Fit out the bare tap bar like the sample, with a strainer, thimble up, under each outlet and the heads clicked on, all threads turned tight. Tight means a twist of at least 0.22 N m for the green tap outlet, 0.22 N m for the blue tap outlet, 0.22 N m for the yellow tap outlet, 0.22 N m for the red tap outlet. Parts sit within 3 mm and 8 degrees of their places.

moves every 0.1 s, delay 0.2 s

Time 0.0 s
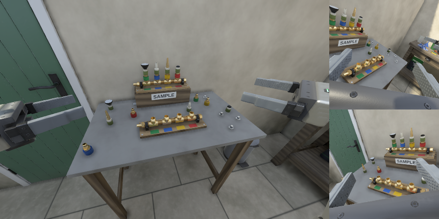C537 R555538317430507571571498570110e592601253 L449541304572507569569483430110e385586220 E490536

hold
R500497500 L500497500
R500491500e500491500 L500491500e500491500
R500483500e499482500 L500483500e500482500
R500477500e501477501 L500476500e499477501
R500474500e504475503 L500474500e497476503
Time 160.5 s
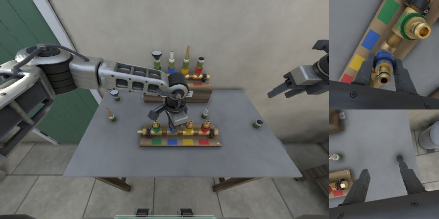C550 R603576324500594534600500499053e628535239 L508610313500600500467500594046e438538305 E500549

hold
L500500500500496500500
L500500500500475500500e500498500
L500500500500453500500
L500500500500444501500
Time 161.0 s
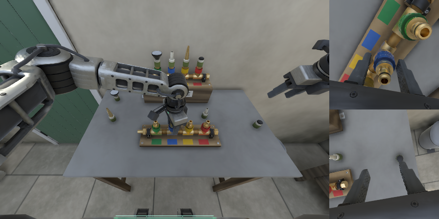C550 R603576324500594534600500499053e628534239 L508610313500600500460500592046e438538305 E500549

L500500500500442501500
L500499500500441500500
L500500500500441500500
L499500500500441500500
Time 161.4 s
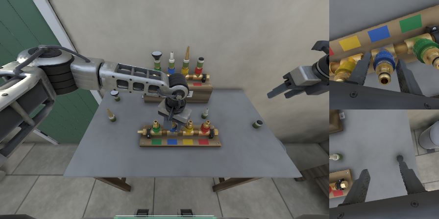C550 R603576324500594534600500499053e628535239 L508611313500600500402500521046e438539305 E500549

L500500500500441500500
L500500500501442500500e499500500
L500500500501442500500
L500500500500441500500
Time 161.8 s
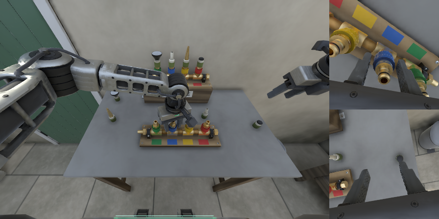C550 R603576324500594534600500499053e628535239 L508611313500600500415500447046e438540305 E500549

L500500500500441500500
L500500500500441500500
L500500500500441500500
L500500500500441500500e500500500
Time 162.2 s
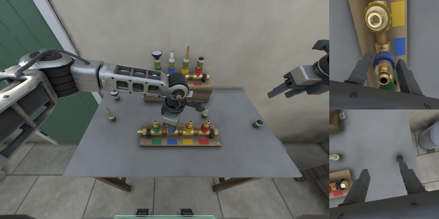C550 R603576324500594534600500499053e628535239 L508610313500600500497500400046e438541305 E500549

L500500500500442500500
L500500500500442500500
L500501500500441500500
L500500500500441500500
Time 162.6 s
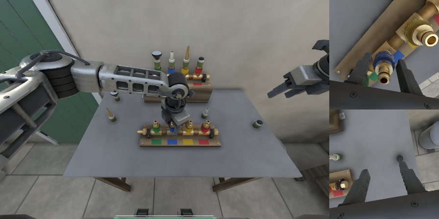C550 R603576324500594534600500499053e628535239 L508610313500600500568500426046e437542304 E500549

L500500500500445500500
L500500500500466500500
L500500500500488500500
hold
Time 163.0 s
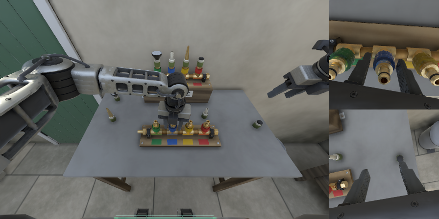C550 R603576324500594534600500499053e628535239 L508610313500600500600500499046e437544304 E500549

hold
L500500500500500500460
L500500500500500500460
L500500500500500500462
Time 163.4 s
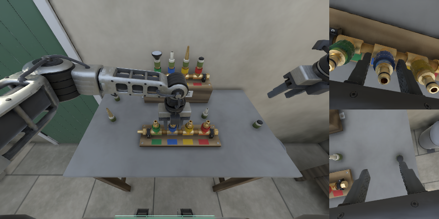C550 R603576324500594534600500499053e628535239 L508610313501600500600500503033e437544304 E500549

hold
L500500500500504500500
L500500500500525500500
L500500500500547500500
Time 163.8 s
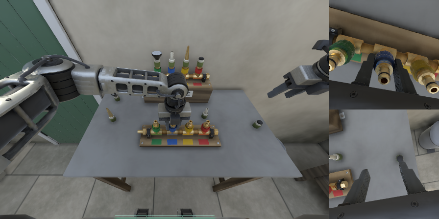C550 R603576324500594534600500499053e628535239 L508610313501600500600499501033e437544304 E500549

L500500500500556500500
L500500500500558500500
L500500500500559500500
L500500500500559500500
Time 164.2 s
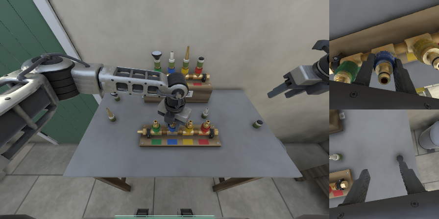C550 R603576324500594534600500499053e628535239 L508610313500600500564500424033e437542304 E500549

L500500500500559500500
L500500500500559500500
L500500500500559500500
L500500500500559500500
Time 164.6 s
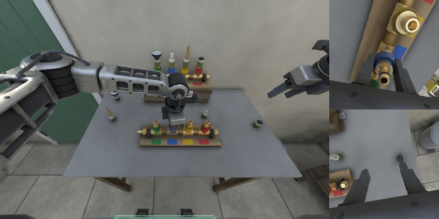C550 R603576324500594534600500499053e628535239 L508610313500600500493500400033e438541305 E500549

L500500500500559500500
L500500500500559500500
L500500500500558500500
L500500500500558500500
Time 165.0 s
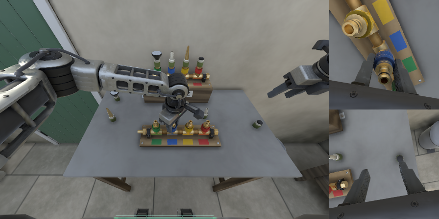C550 R603576324500594534600500499053e628535239 L508610313500600500418500442033e438540305 E500549

L500500500500559500500
L500500500500559500500
L500500500500559500500
L500500500499559500500
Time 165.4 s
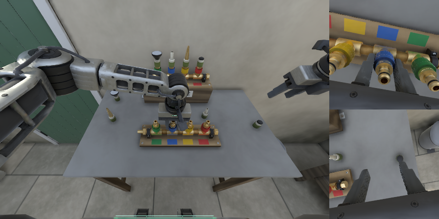C550 R603576324500594534600500499053e628535239 L508611313500600501407500536033e438539305 E500549

L500500500499559500500
L500500500499555500500
L500500500499534500500
L500500500499512500500e500497500
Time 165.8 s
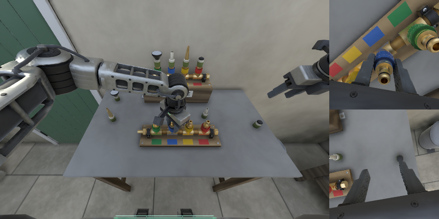C550 R603576324500594534600500499053e628535239 L508611313500600501462500593033e438538305 E500549

hold
hold
L500500500500500500513
hold
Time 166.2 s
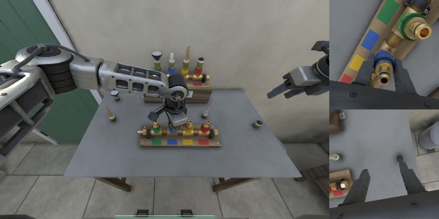C550 R603576324500594534600500499053e628535239 L508611313500600501466500594033e438538305 E500549

hold
hold
L500500499499496500500
L500500500499476500500
